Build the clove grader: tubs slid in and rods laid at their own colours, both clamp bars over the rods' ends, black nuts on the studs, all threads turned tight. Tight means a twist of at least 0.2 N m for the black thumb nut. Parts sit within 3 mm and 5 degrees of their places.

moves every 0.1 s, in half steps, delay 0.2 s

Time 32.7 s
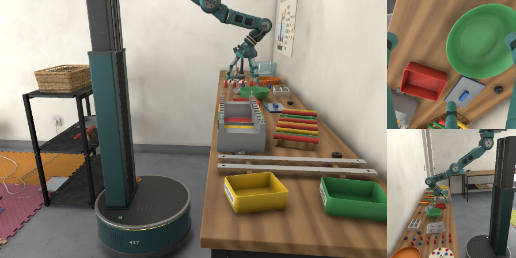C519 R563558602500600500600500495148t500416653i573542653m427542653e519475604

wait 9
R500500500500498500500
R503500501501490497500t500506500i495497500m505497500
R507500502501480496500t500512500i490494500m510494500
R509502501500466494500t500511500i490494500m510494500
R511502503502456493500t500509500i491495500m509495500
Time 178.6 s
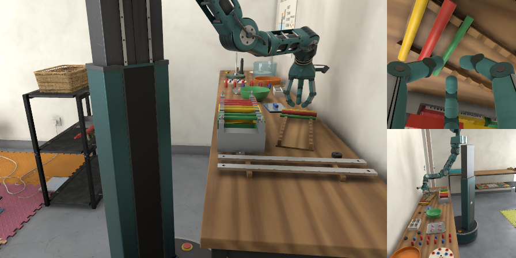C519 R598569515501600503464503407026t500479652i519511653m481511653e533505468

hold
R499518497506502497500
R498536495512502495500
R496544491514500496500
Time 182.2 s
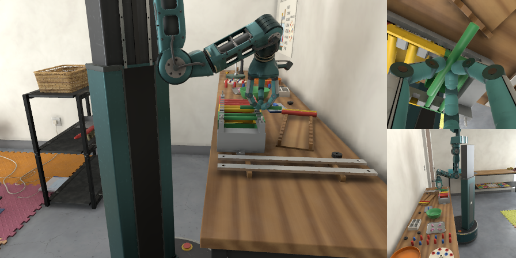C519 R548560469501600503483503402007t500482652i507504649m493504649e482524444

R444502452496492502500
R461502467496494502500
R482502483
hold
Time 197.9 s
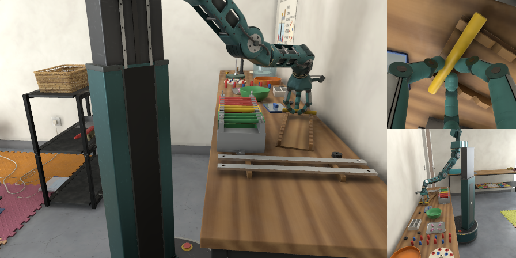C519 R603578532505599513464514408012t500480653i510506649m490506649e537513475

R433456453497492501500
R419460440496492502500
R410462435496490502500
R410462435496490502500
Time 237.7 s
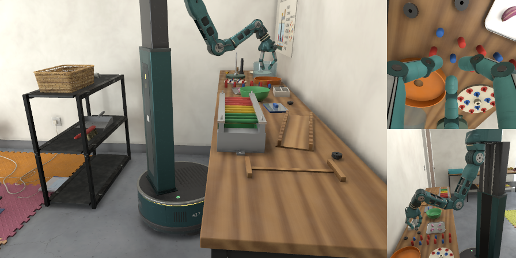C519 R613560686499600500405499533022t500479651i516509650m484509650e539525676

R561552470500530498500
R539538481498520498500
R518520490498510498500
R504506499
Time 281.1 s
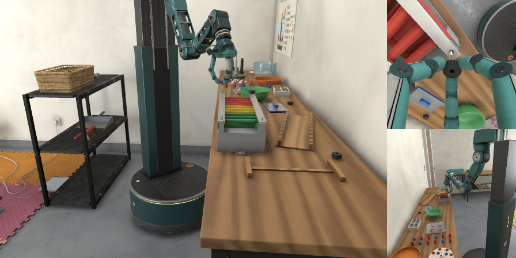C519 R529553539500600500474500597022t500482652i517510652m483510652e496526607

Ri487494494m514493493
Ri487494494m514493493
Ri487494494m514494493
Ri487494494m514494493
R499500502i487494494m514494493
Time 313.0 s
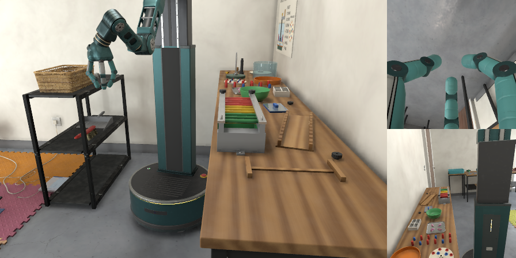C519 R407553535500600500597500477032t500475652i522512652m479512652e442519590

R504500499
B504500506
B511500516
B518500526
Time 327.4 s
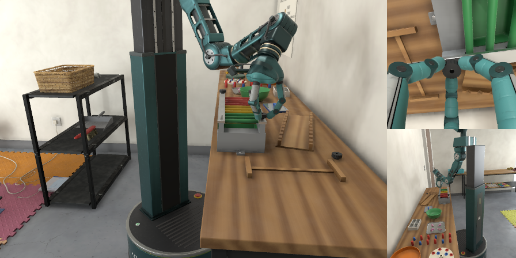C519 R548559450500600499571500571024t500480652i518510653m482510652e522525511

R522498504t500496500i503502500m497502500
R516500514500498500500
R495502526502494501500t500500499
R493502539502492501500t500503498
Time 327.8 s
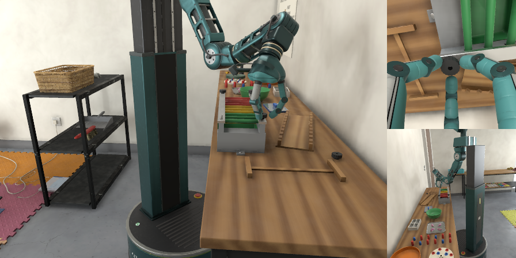C519 R551559451500600499571500571033t500472653i520512652m479512652e523525511

R506502545500492500500t500506498
R495502524500492500500t500509497
R469502490503490499500t500513496
R468502463503490499500t500511497
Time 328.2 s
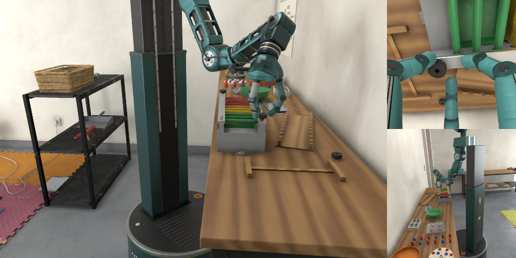C519 R549559457500600499567501575036t500470653i521512652m479512652e520528516

R486502449500492500500t500502500
R482500454497492501500t500497502i501500500
R461500471500494500500t500495502
R479500479500494500500m507496498
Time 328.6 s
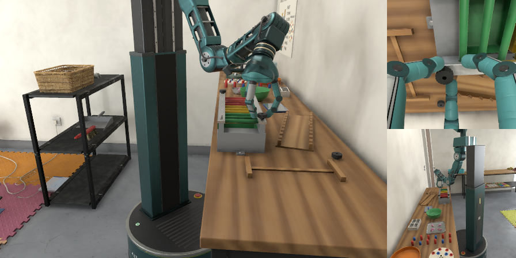C519 R545559449500600500561500579035t500478651i521512652m473516654e519527512

R522502477499492502500m511494497
R549500494499492502500m510494497
R553500518500492500500m503499499
R549500514501492498500t500499500m499501500
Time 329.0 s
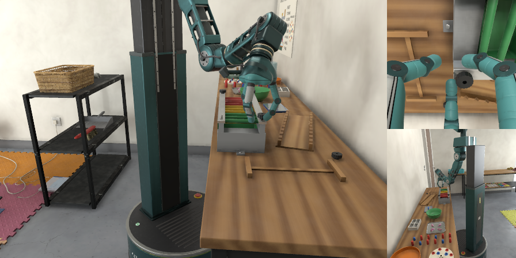C519 R545559445500600500557500582033t500475652i522513652m479512652e520525509

R547500489498492499500m497502501
R529500498498492499500i492496498
R505500533498492499500i488493496
R475502544501492498500i489494496
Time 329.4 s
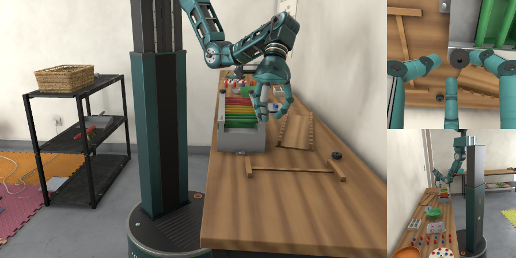C519 R554559447499600500552500585041t500474652i531518655m479512652e524523509

R457500531501492498500i497498499
R463500532500492500500i501501501
R484502545502492501500i503502501
R485502524502492501500t500508498
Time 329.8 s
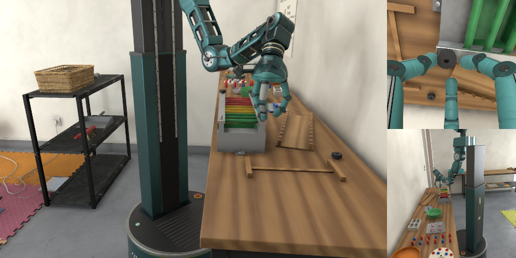C519 R549559453501600499547500588036t500469654i520511651m478513652e518529516

R472502485502492501500t500511497
R478502457500492500500t500510497
R499500449500492500500t500502499
R494500451500492500500t500498501
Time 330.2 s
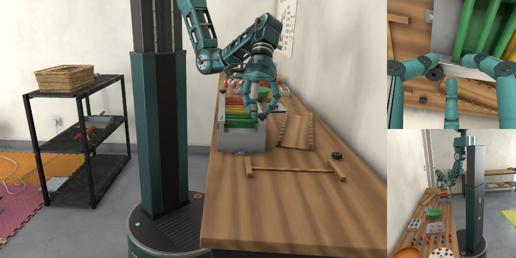C519 R544559454500600500542500591034t500475652i522513652m478513652e515530517

R472500461500494500500
R488500474500494500500m507496498
R529500485499492502500m510494497
R549500507499492502500m510494497
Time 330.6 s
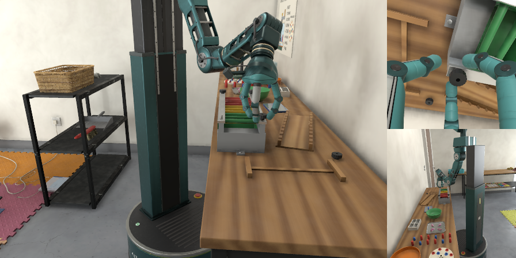C519 R543559445501600500536500593041t500475652i522513652m470518654e516528512

R546500530498492499500m503499499
R541502525498492499500m499501500
R548500500500492500500m497502501
R530500507501492498500i493496499
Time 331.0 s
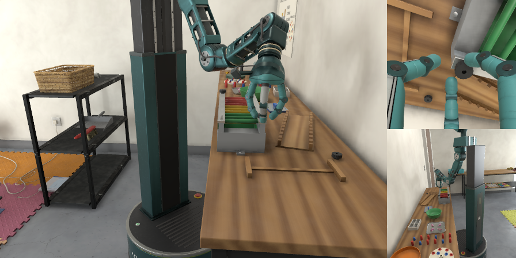C519 R550560448500600500531500595037t500474653i528516653m480512651e519527513

R498500532499492497500i488493498
R465502537498492499500i488493497
R450500519500492500500i497498499
R456500519502492501500i501501500
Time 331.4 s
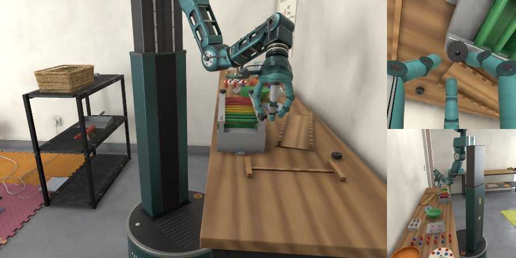C519 R554560452500600500525500597035t500474653i522513653m477513652e518529517

R473502540502492501500
R480502519502492501500t500507498
R475502478502492501500t500511497
R489500451500492500500t500510497i501501500
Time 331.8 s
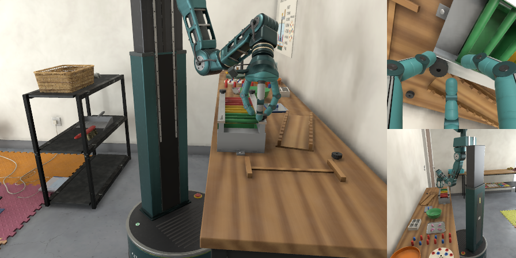C519 R546560457500600499519501598040t500466655i522512652m477513652e513532521

R514500449500492500500t500502499
R509500451500492500500t500498500
R482502457500494500500t500497501m505497499
R493500472500494500500m507496498
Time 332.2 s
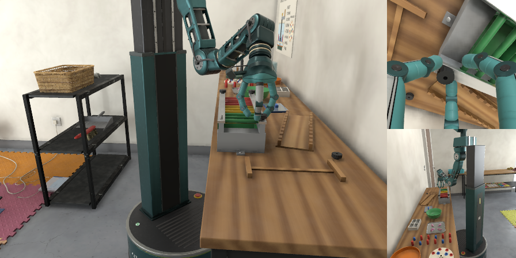C519 R546560449500600500512500599037t500477651i523513652m473516654e514529514

R531500495500492500500m510494497
R545500521498492499500m510494497
R534500540498492499500m503499499
R535500534500492500500m499501500
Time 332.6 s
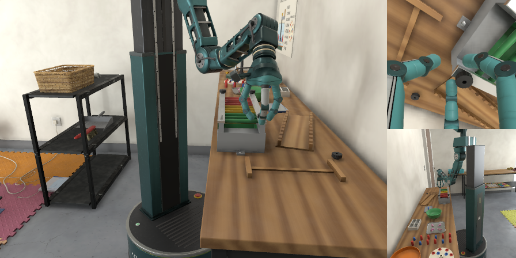C519 R549560444500600500507500600035t500474652i523513652m478513652e516528513

R547500513500492500500m497502501
R527500512500492500500i493496499m498501501
R488500532501492498500i489493497
R457502526501492498500i488493497
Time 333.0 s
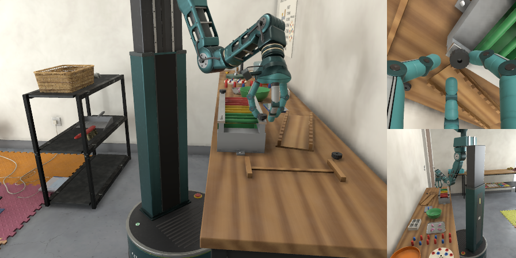C519 R555560450500600500501500600042t500474652i532519654m478513652e518528515

R447500504500492500500i497498499
R453500507500492500500i501501500
R462502531502492501500
R474502514502492501500t500507498
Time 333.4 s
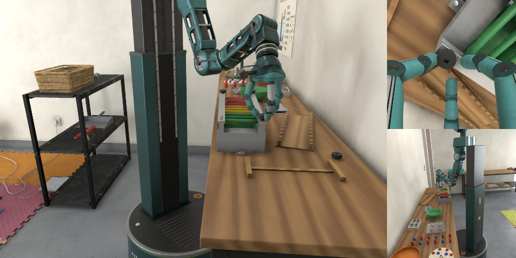C519 R548560453500600499495501600037t500469654i520512652m477513652e511532520

R482502472502492501500t500511497
R505500450500492500500t500509497
R528500453500492500500t500501500
R520500456498492499500t500498501
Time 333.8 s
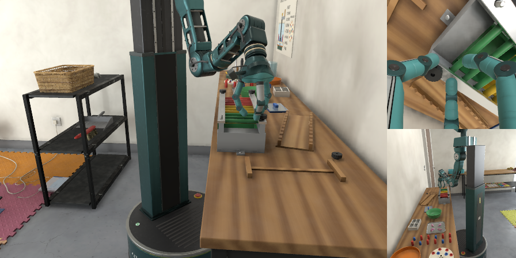C519 R543560452500600500489500599035t500475652i522513652m477513653e510531518

R495500454498494499500
R504500473500494500500m507496498
R532502502499492502500m510494497
R539500531499492502500m510494497
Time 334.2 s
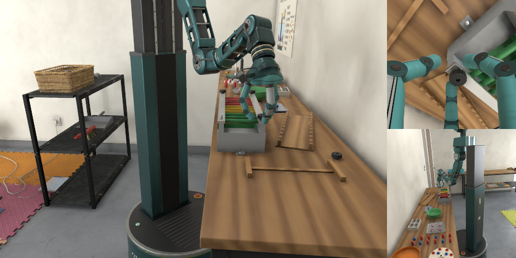C519 R547560443501600501482500598040t500474652i522513652m471517654e513529512

R522498548498492499500m503498499
R523500541500492500500m499501500
R541502525501492498500
R527500517501492498500i493496499m498501501
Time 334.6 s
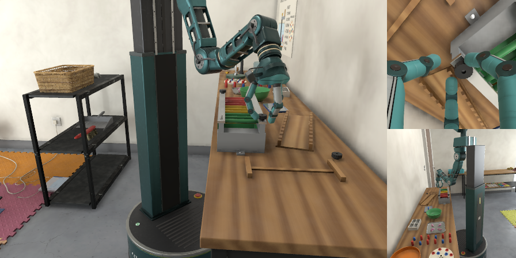C519 R551560449500600500477500597037t500474653i527516653m480512652e514530516

R493500519501492498500i489494498
R468502503500494500500i488493497
R459502479
R470500475i499500500
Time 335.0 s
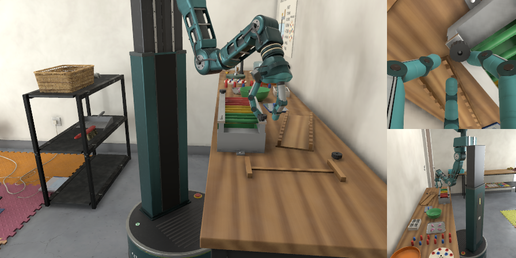C519 R553560454500600500471500596036t500474653i523513653m477513653e512531519

hold
R499500497i502501501
Ri502501500
Ri502501500
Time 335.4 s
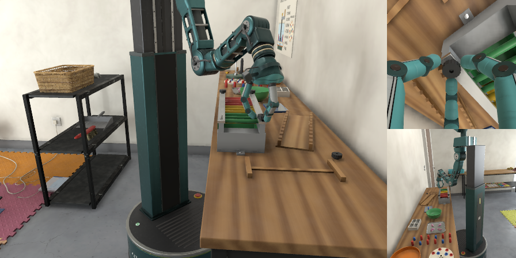C519 R548560450500600500471500596034t500474653i521512652m477513653e511531517

R502500510
R505500522
R493500519
R475498506
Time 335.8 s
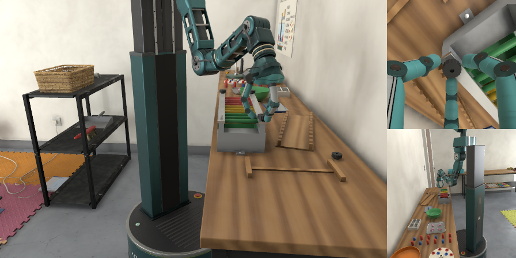C519 R549560451500600500471500596035t500474653i523513652m477513653e511531518

R468500512
R468502527t500505498
R478502510t500507498
R489502471t500510497
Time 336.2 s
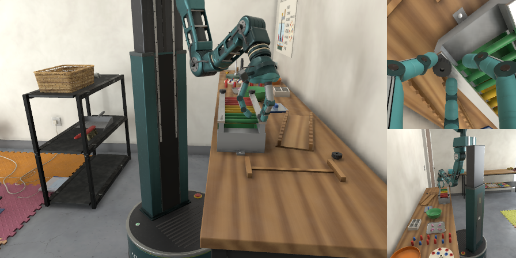C519 R545560453500600499471501596040t500467654i523513652m477513653e508533522

R515500452t500509497
R535500461t500502500
R526500462t500498501
R500500452m505497498
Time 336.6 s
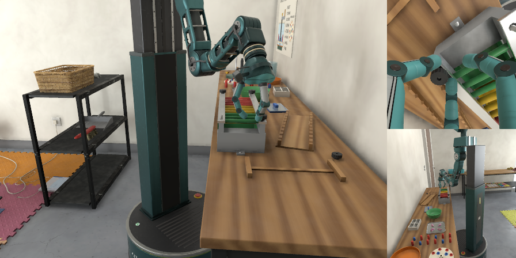C519 R544560449500600501471499596036t500477651i523513652m474515654e510531516

R504498471m507496498
R531498505m511494497
R533500533m511494496
R517500550m503499499
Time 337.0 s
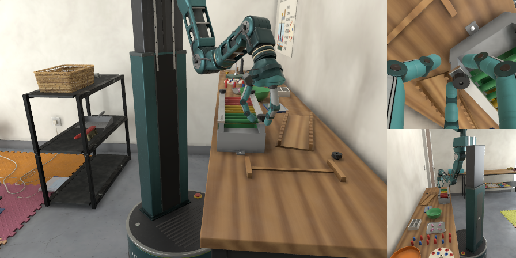C519 R548560443500600500471500596038t500474652i523513652m474515653e513529512

R520500542m499501501
R542502528
R527500517i493496498m498501501
R493500519i488493497
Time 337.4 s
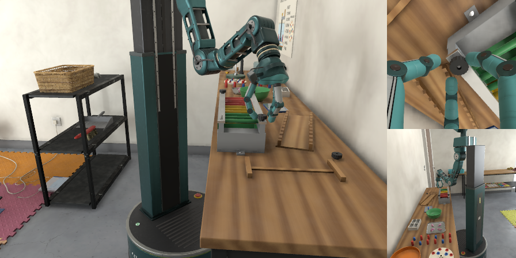C519 R554560451499600500471500596042t500474652i532518655m478512652e514530517

R468500503i487492496
R459500479i493496498
R470500475i499500500
Ri502501501
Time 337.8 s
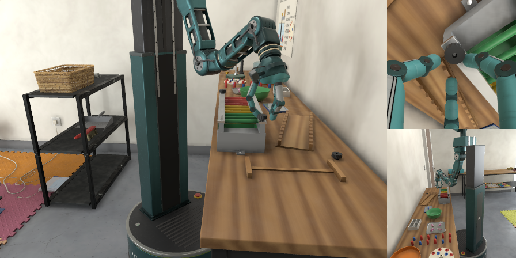C519 R551560453500600500471500596034t500474652i521512652m478513653e512531518

R499500497
hold
Rt500501500i499500500m501499500
Rt500507500i496498500m505497500
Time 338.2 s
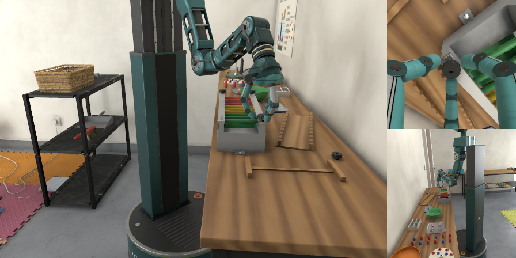C519 R548560450500600500471500596035t500474652i522513652m478513653e511531517

Rt500510500
Rt500505500i496498500m505497500
Rt500500499i496498500m505497500
Rt500499499i496498500m501500499
